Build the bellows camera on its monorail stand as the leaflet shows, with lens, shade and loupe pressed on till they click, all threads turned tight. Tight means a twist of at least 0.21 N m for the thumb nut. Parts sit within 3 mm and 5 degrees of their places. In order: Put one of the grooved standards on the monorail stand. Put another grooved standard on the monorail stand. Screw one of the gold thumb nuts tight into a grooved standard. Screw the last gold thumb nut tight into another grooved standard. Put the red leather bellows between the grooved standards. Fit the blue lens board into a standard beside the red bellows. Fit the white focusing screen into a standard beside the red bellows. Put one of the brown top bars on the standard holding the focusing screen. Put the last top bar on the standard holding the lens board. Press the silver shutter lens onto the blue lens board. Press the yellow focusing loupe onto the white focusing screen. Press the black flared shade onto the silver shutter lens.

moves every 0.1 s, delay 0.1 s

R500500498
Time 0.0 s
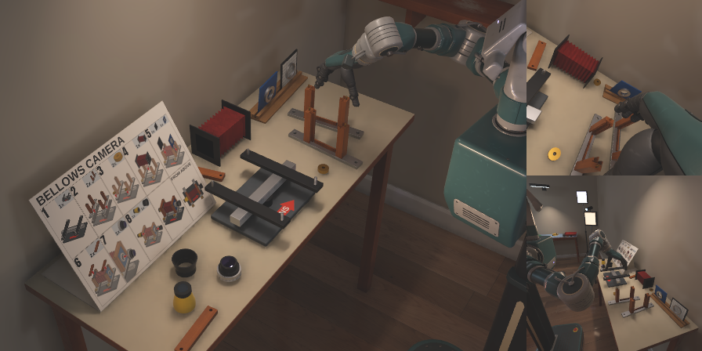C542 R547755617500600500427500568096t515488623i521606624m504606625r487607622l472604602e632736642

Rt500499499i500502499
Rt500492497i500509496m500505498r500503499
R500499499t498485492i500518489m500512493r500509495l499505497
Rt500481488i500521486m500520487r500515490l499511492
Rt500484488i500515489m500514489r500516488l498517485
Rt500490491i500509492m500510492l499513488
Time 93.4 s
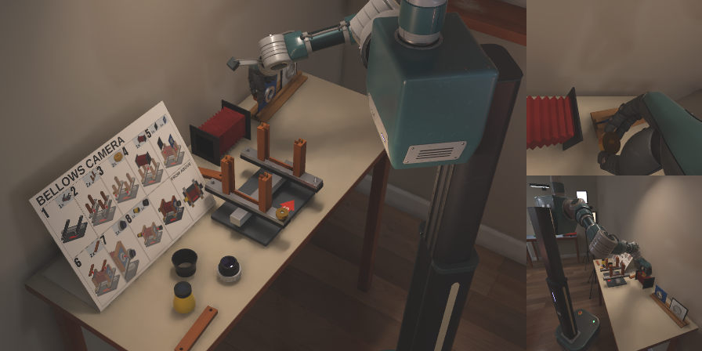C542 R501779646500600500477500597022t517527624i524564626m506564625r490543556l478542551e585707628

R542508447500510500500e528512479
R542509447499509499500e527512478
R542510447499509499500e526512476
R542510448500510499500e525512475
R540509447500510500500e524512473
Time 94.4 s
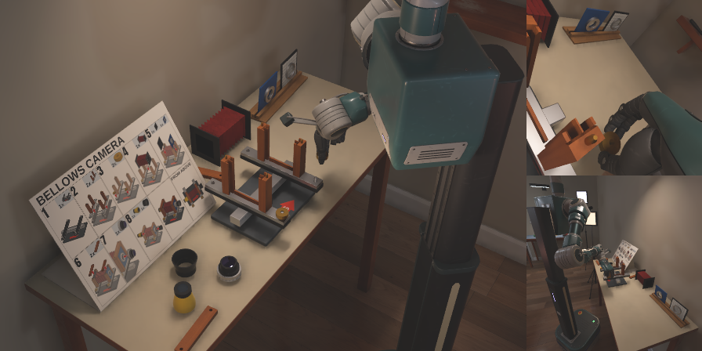C542 R539787592500600500514500599022t516527624i524564626m506564625r490543556l478542551e611722601

R486501462500516500500e486543444
R482500478499511499500t499515496e488534446
R487500491e492519465
R495500497
hold
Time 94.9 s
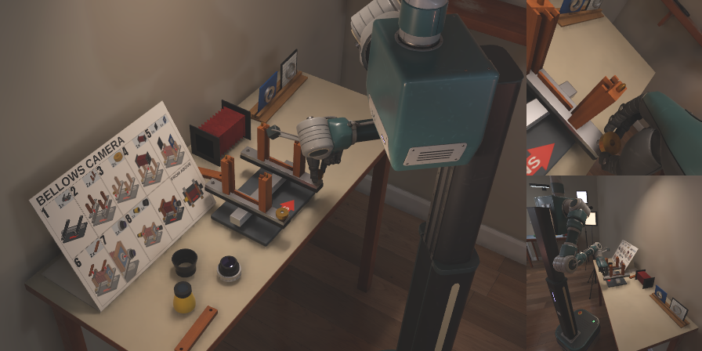C542 R534787579500600500534500594022t515527624i524564626m506564625r490543556l478542551e606740576

hold
hold
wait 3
R499500499
R499501499
Rt502515496i499492498m500493497
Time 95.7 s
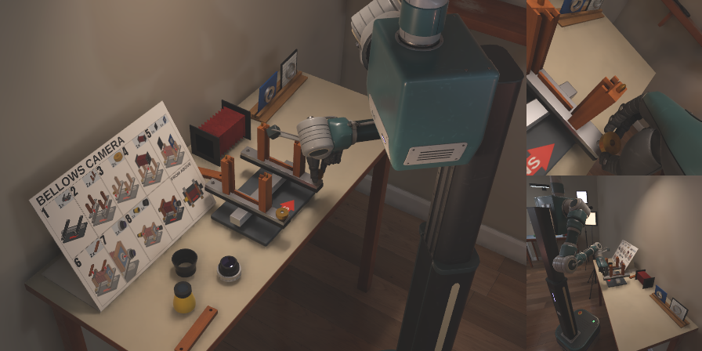C542 R534787579500600499534501594022t515527624i524564626m506564625r490543556l478542551e606740576

hold
hold
R499500500500501500500
R498501502500502501500
R498502502
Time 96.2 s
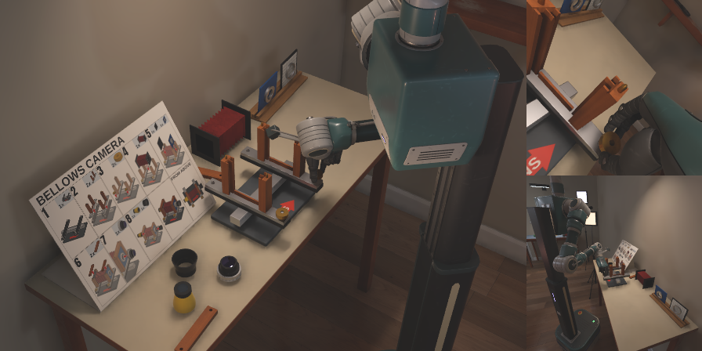C542 R534788579500600499534501594022t516527624i524564626m507564625r490543556l478542551e605740576

R499504501500501501500
R500506500
R500506499
R499506499
R499506498
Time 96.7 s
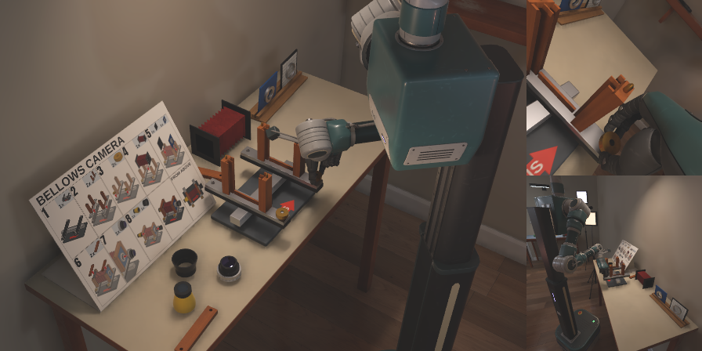C542 R533790580499600499536501593022t516527624i524564626m507564625r490543556l478542551e606740575

R499504499
R499499499
hold
hold
hold
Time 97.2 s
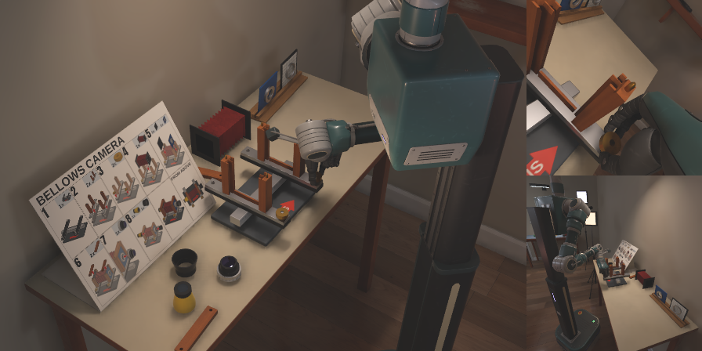C542 R533790580499600499536501593022t516527624i524564626m507564625r490543556l478542551e606740575

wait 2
R501501500501501502500t501509498i499495499m500496499
R502501503502502504500t500502500i500499500m500499500
R504501504502502506500t500499500i500501500m500501500
R504501506503503506500i500502500m500502500
R505501506503503505500t500501499i500504500m500503500
R504501507503503505500t500502499i500504500m500504500
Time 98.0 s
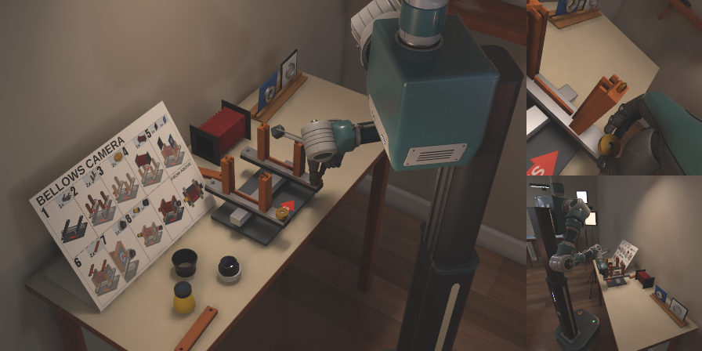C542 R534791581493600501537502593027t515522625i524564626m507564625r490543556l478542551e609738574

R505501507503503505500t501500499i500509500m500508500r500498502l500499502
R505501507503503505500t501496499i500513499m500512500r500499504l501498503
Rt501497499i500511499m500511500r500497505l501498505
R502501503502501501500r500499506l500500504
Rt500504500i500502500l500500502
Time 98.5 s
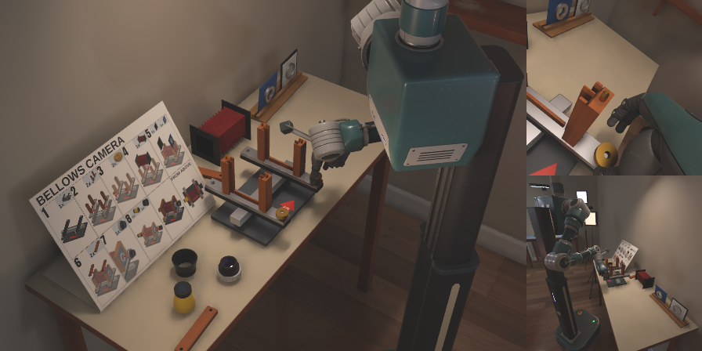C542 R536791584484599506542501591052t515509624i524576625m507576625r490541559l478540554e614735573

R500500500t500506500r500501503l500500502
Rt500507500r500500502
R498500502t500508500r500500502l500500502
R495500506t501509500
R494500510t501510501r500500501
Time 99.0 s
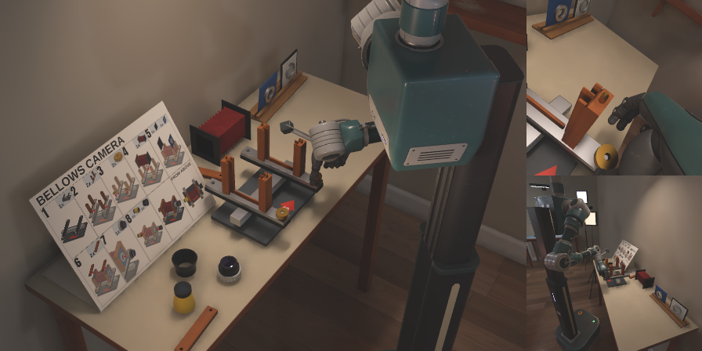C542 R535791584484598507542501591058t514507624i524580625m507580625r490540565l478540558e614735573

R496500513t502512501
R501500514l501499501e501496512
R508501513t500515500e504491516
R513500510t498514499e507487517
R516500504t494512499e509486515
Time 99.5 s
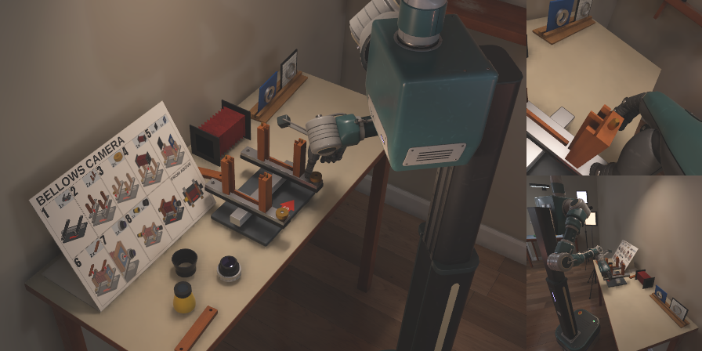C542 R535791590484598507543501590051t520514625i524580625m507580625r490540566l479539560e613734577

R515500497t493506499e509487510
R513500491t493500500e508491503
R508500488t495495500e506495497
R502500486500500500500t497492500e502501495
R497500486t499490500
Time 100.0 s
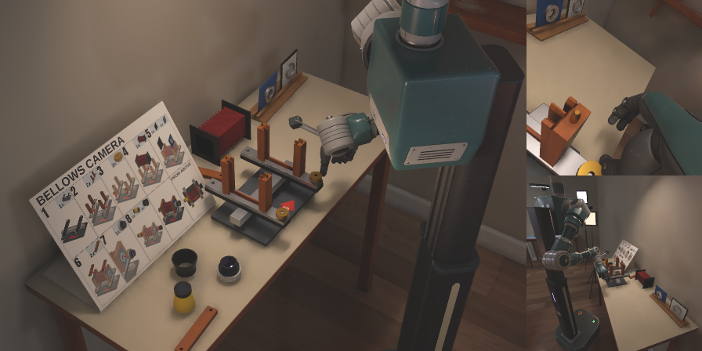C542 R541791589484598507543500590041t513524624i524580625m507580625r490540566l479539560e617729580

R492500488t500489501
R488500491t502488501
R485500495t504490501
R484500501t507491501
R486500507t509495500
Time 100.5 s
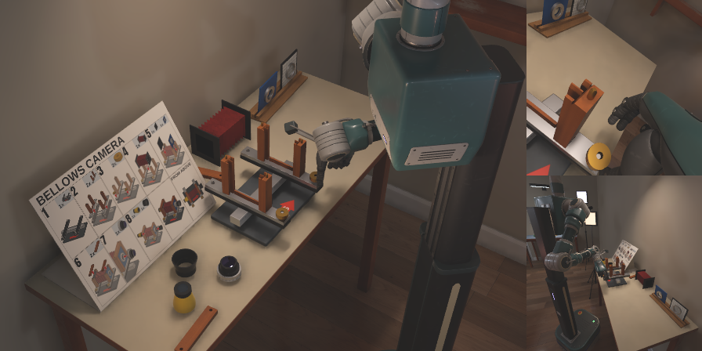C542 R538791584484598507542501591054t508511624i524580625m507580625r490540566l479539560e614733578

R490500511t509500500
R496500512t506504500
R501500512t503506500e501495509
R507500510t500507500
R511500508t498509500
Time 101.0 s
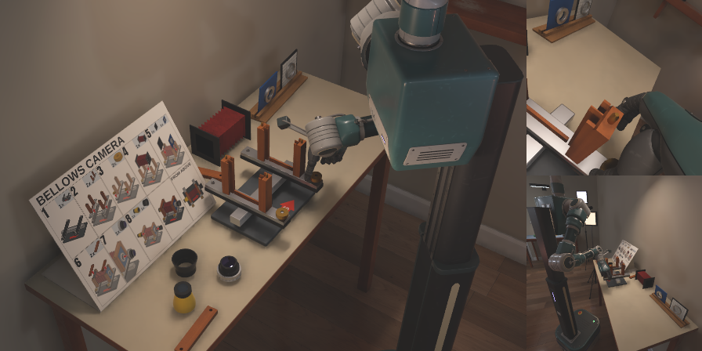C542 R534791589484598507542501591061t520504624i524580625m507580625r490540566l479539560e611734580

R514500503t495511501
R515500498t493511501
R515500492t489509500
R512501487t486503500
R506501483t487497500
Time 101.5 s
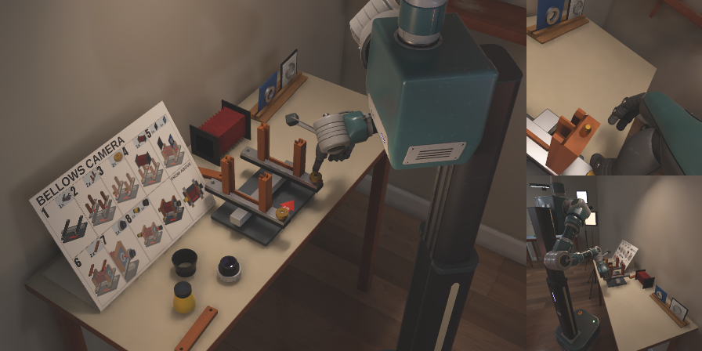C542 R540790590484598507544500590043t523522624i524580625m507580625r490540566l479539560e616730580

R499502483t488491500
R492501485t493488500e493508498
R487501490t497487500
R485500496t501491500
R486500501t505493500
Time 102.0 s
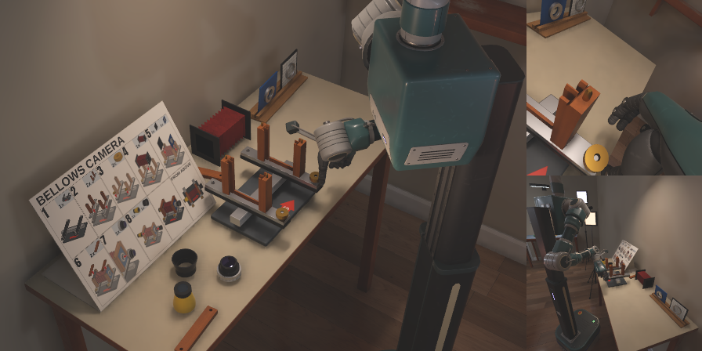C542 R538791584484598507543500591053t506512623i524580625m507580625r490540566l479539560e615732578

R488500506t507497501
R491500510t509500501
R495499512t510504501
R500499513t509508501
R506500512t506511501
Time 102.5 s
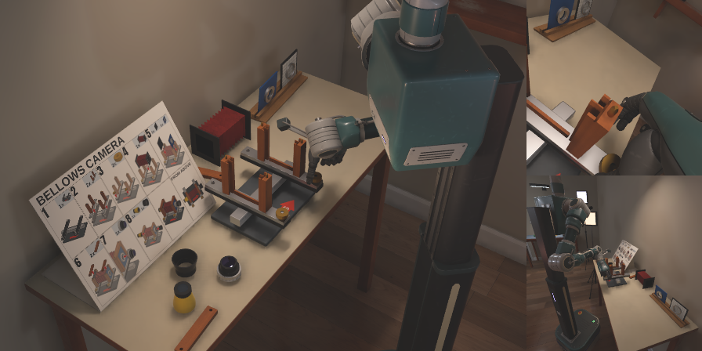C542 R534791588484598507542501591063t515502624i524580625m507580625r490540566l479539560e611735579

R511500509t502512501e509489507
R515500504t498513500
R516500498t495511500
R514500492
R510500487t491502500
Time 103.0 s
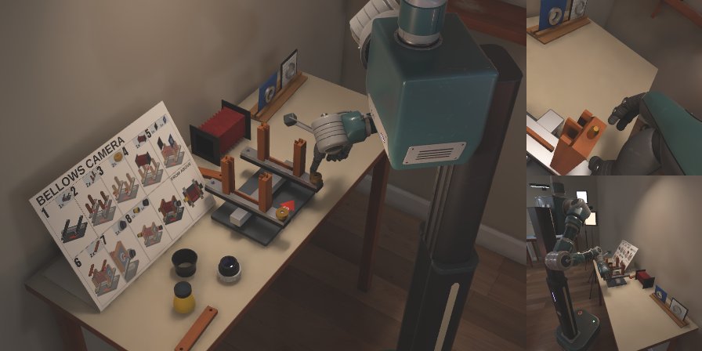C542 R538791591484598507543500590049t525516624i524580625m507580625r490540566l479539560e615731580

R505500484t489497500
R499501484t488492500
R493501485t490487500
R488501488t494483500
R485501494t500483501e488512501
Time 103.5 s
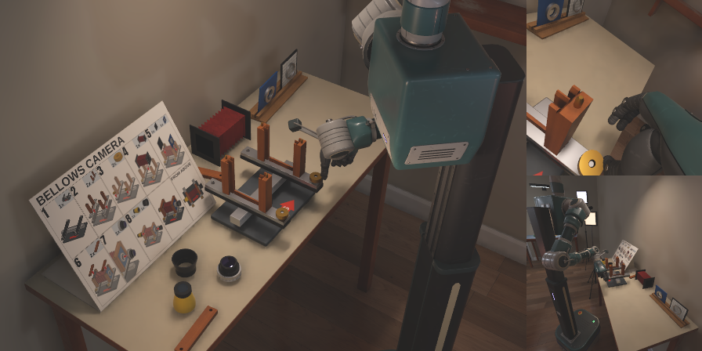C542 R540790585484598507543500590044t508521623i524580625m507580625r490540566l479539560e616731577

R487501498t504487501
R492500500t508492501
Rt508497501
Rt507501500
Rt504504500
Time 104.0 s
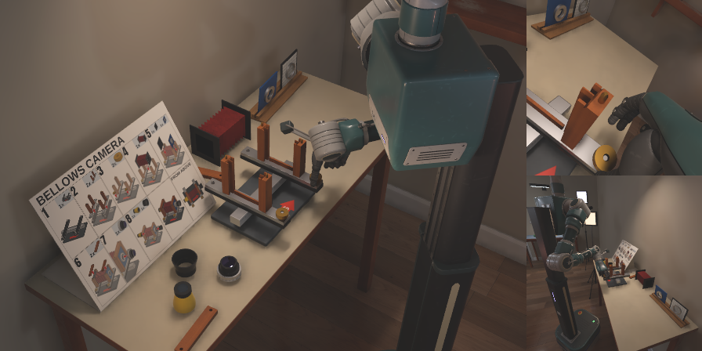C542 R536791584484598507542500591060t512504624i524580625m507580625r490540566l479539560e612734577

Rt501507500
Rt500507500
R497500502t500508500
R494500506t500508500
R494500510t501509500
R497500513t502510500
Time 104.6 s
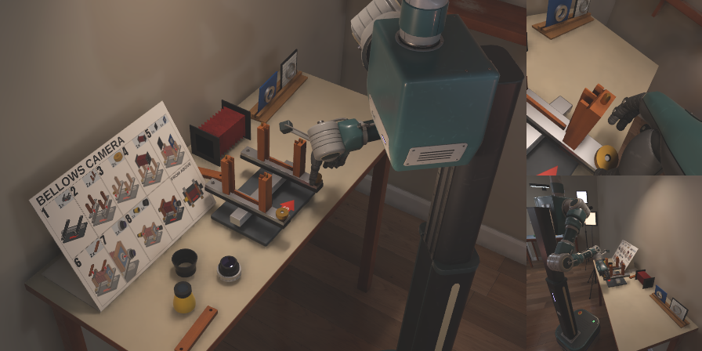C542 R535791585484598507542501591058t513507624i524580625m507580625r490540566l479539560e612735577

R502500514t502512500
R508500512t500513500
R513500508t497514500
R515500503e511487505
R515500497t493506500
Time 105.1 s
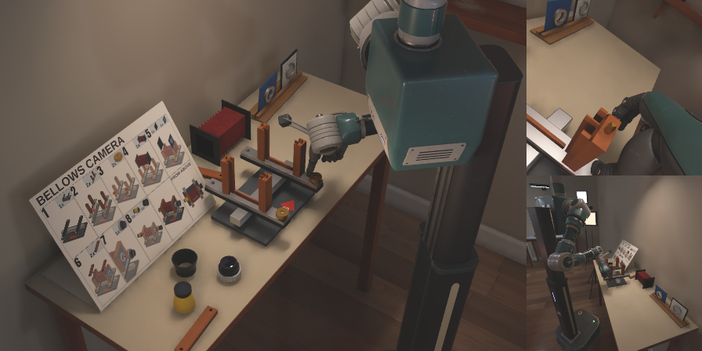C542 R535791591483598507543501590050t521515624i524580625m507580625r490540566l479539560e613733579

R513500492t492500500
R508500488t494496500
R503500486t496493500
R498500485t498491500
R492500487t500489500
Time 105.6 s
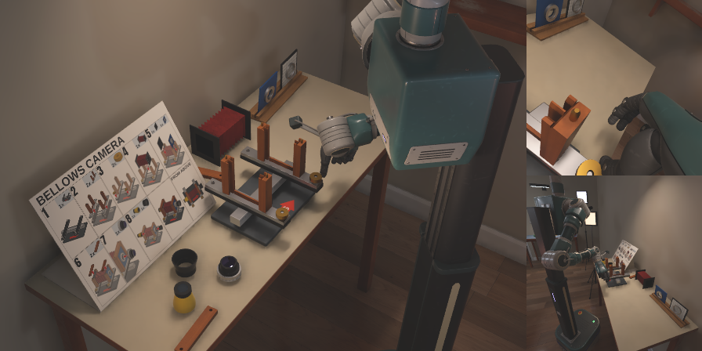C542 R541791588484598507543500590043t512522624i524580625m507580625r490540566l479539560e617729578

R488500491t502488500
R485500495t504489500
R484500500t507491501e488510503
R485500506t509495501e489508506
R490500511t508500501e493504507
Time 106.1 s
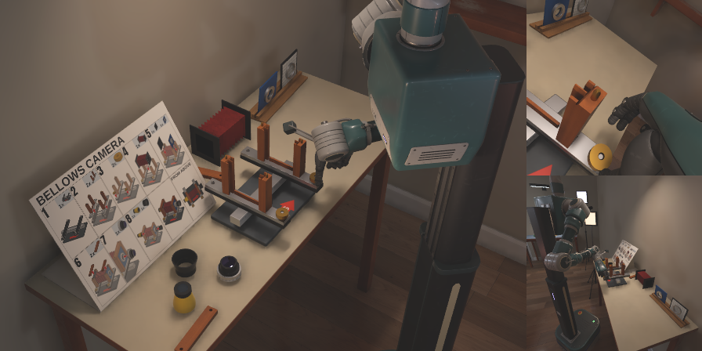C542 R537791584484598507542501591058t509507623i524580625m507580625r490540566l479539560e613734576

R496500513t506504501e498500507
R502500512t503506500
R507500510t501507500
R511500507t498509500
R514500503t495510500
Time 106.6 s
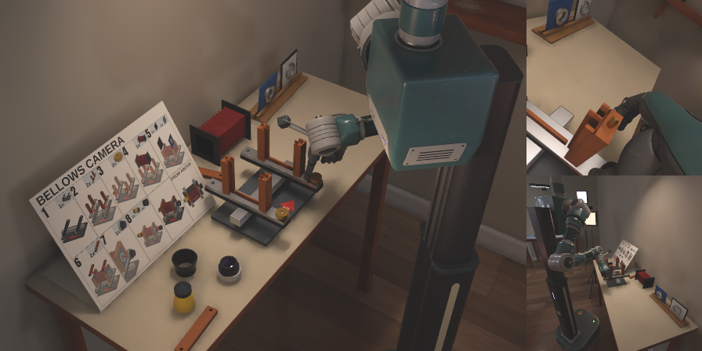C542 R534791590484598507543501590060t521505624i524580625m507580625r490540566l479539560e612734579

R515500497t493510500e511488503
R514500491e508489506
R511500489t489501500e505492506
Rt487496500
R501501495t488492500
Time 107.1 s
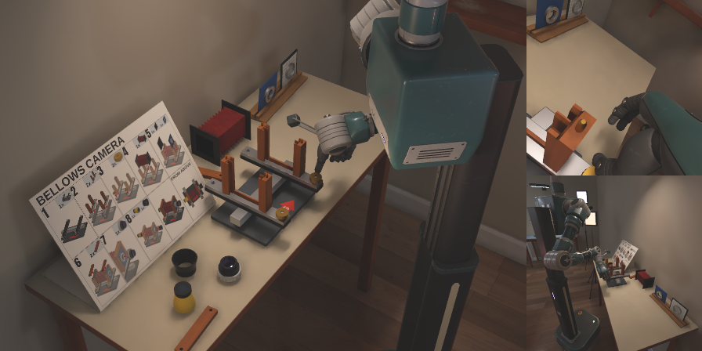C542 R540791590484598508543500590043t521522624i524580625m507580625r490540566l479539560e616729581

R499501497t491490500
Rt495489500
R499500498t499491500
R499500496t502491501
R498500493t504491501
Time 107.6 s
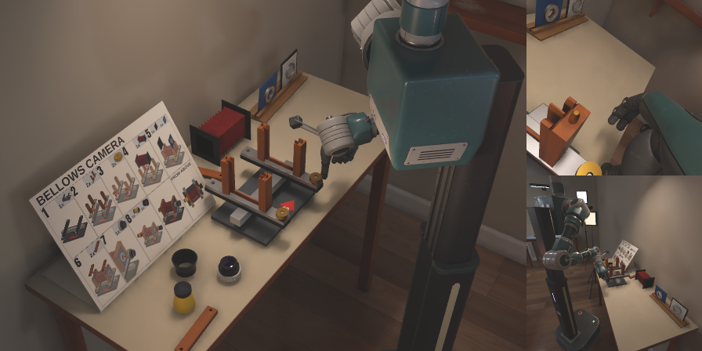C542 R541791589484598507543500590050t508515623i524580625m507580625r490540566l479539560e617729581

R497500491t505492501
R496500491t506494500
R495500493t507495500
R494500494t508496500
R493500495t509497500
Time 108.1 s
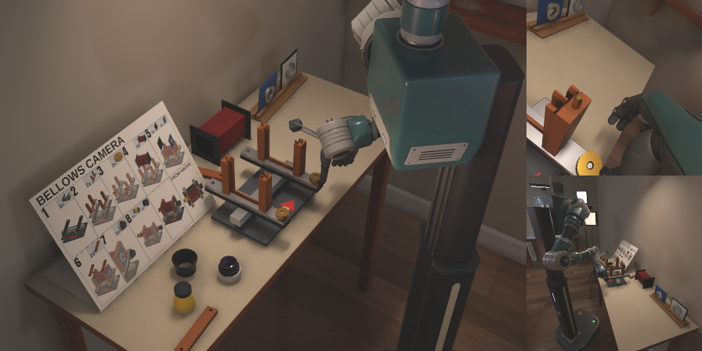C542 R541791586484598507542500591055t509510624i524580625m507580625r490540566l479539560e616730580

R492500495t510498501
R492499497t510500501
R492499499t509502501
R492499500t508505500
R492500500t507507500
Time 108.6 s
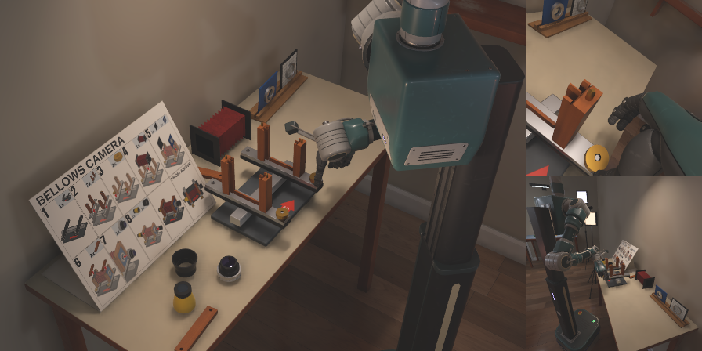C542 R538791584484599507542500591060t515505624i524580625m507580625r490540566l479539560e614732579

R493500502t505509500
R494500504t504509500
R494499505t502510500
R495499505t501511500e495502506
R497499506t500511500
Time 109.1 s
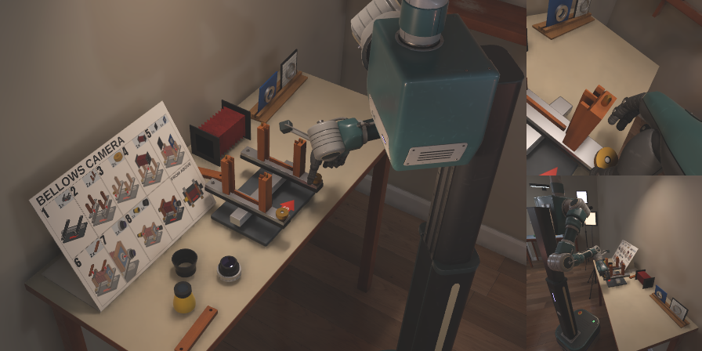C542 R535791585484598507542501591059t519506624i524580625m507580625r490540566l479539560e612734579

R499500507t498511499
R501500507t497511499
R502500506t496510499
R504500505t495508499
R506500504t493506500
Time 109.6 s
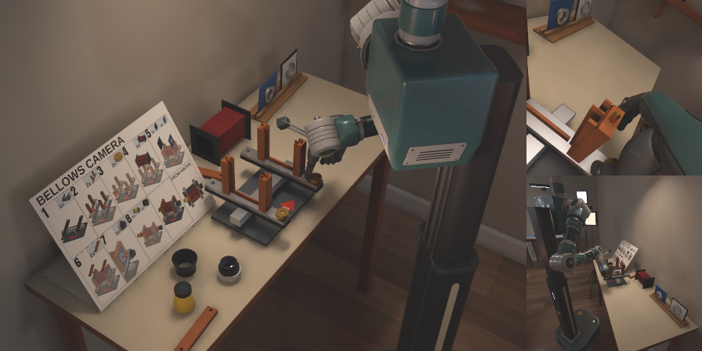C542 R534791588484598507543501590051t521514624i524580625m507580625r490540566l479539560e611734581

R507500503t492504500
R507500503t491502500
R508500501t490500500
R509500499t490499499
R509501497t489497499
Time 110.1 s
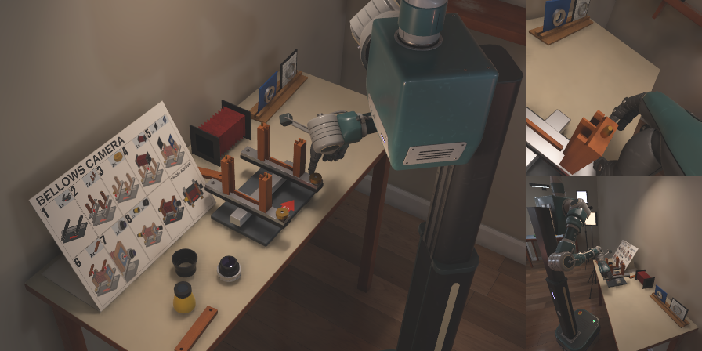C542 R536791591483598507543501590046t519519624i524580625m507580625r490540566l479539560e613732582

R509501496t489495499
R508501495t490492500
R506501493t493489500
R504501492t495488500
R502500492t499488500
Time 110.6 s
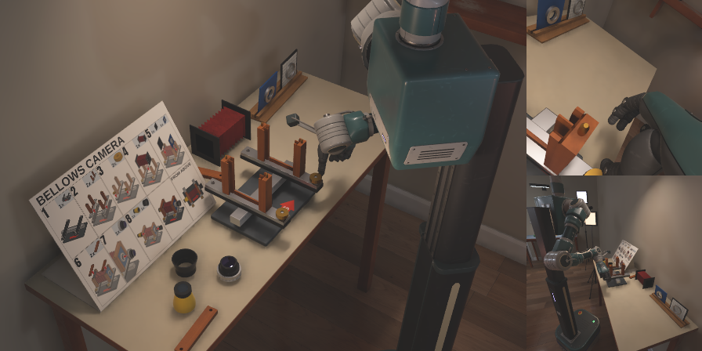C542 R540791590484598507543500590045t510519623i524580625m507580625r490540566l479539560e616730581

R501500492t501487500
R499500493t504490501
R498500492t506490501e498502501
R497500492t507495501
R496500492t508494501
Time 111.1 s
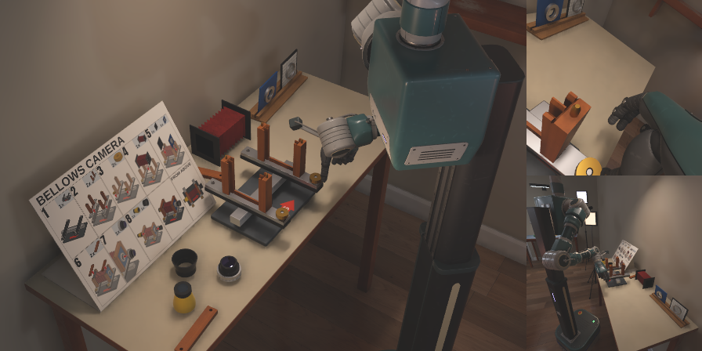C542 R541791588484598507543500591054t508511624i524580625m507580625r490540566l479539560e617729580

R494500493t509496500
R493500494t509496500
R492500495t509499500
R492499497t509501501
R492499499t508503501
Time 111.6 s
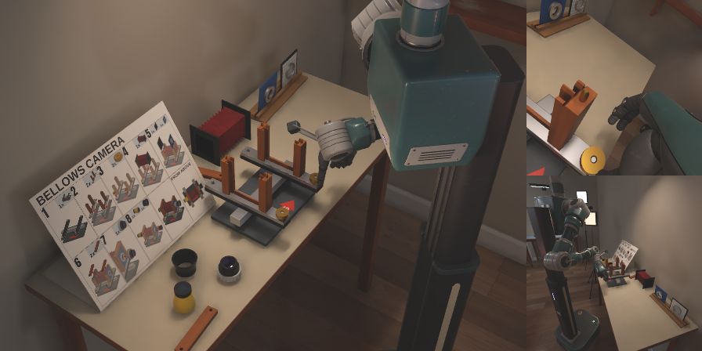C542 R540791585484599507542500591058t511507624i524580625m507580625r490540566l479539560e615732579

R492500500t506506501
R492500501t506507500
R493500502t504509500
R494500504t503509500
R495500505t502510500
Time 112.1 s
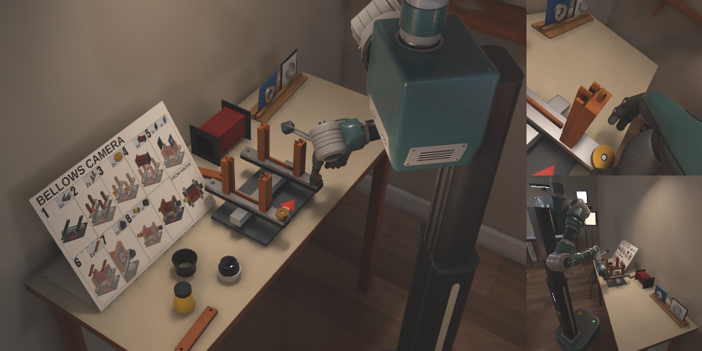C542 R536791584484598507542501591059t518506625i524580625m507580625r490540566l479539560e612734578

R496499505t500510500
R497499506t499511500
R499500507t500512499
R501500508t499513499
R502500507t497512499
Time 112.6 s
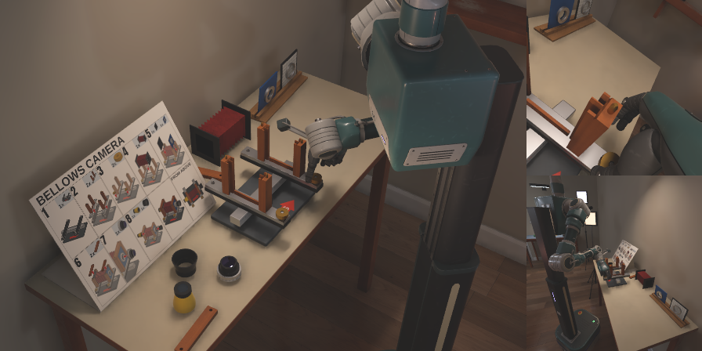C542 R534791587484598507542501591056t519509625i524580625m507580625r490540566l479539560e611735579

R504499507e502495507
R506500506t495513499
R508500505t494511499
R507500503t494505499
R508500501t492504499
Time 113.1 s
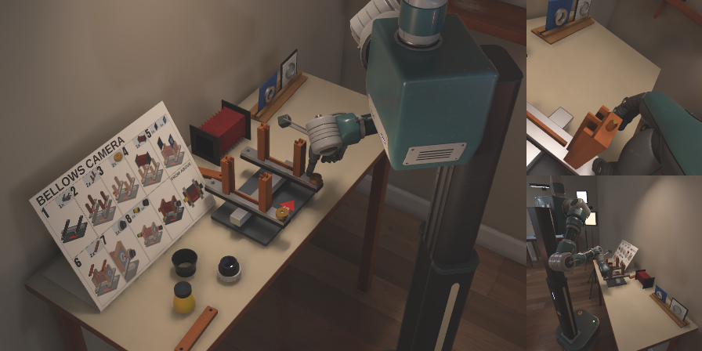C542 R534791590483598507543501590049t520516624i524580625m507580625r490540566l479539560e612733581

R510500500t490504499
R500500499500500500500
Rt486504499
Rt486503499
R503500499500499499500
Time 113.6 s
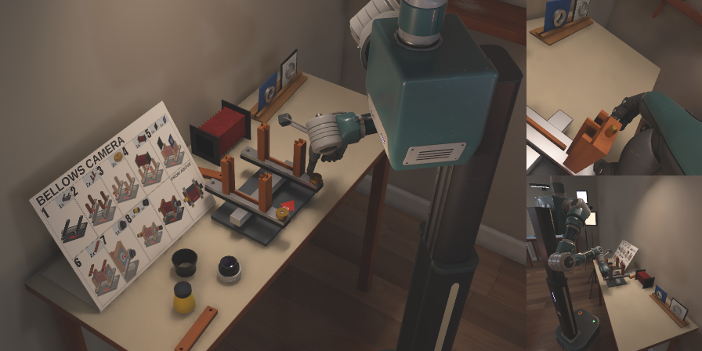C542 R534791591483598507544501590048t518516624i524580625m507580625r490540566l479539560e612733581

Rt488500499
R504500498
R504499498500499499500t494503500i500497500m500497500
R502494500500498498500t497504500i500498500m500499500
R500490500500496497500t498509499i499497500m500497500r500500498l500501498
R499489490500487497500t499514498i499494500m500494499r500500497l501500497
